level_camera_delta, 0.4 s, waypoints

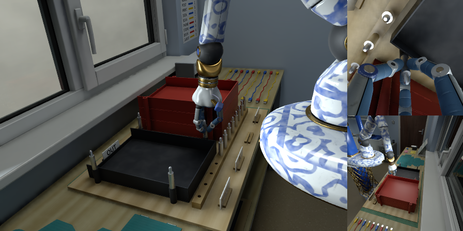R 68 425 794, -8 100 3, -96 -9 25, 8, tips 0 -11 146, 10 6 146, -12 7 146. Base. Camera 519, -4 42 90, 100 8 0

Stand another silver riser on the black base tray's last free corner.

R500502500500500500506t500496500i503502500m497502501 B500500500
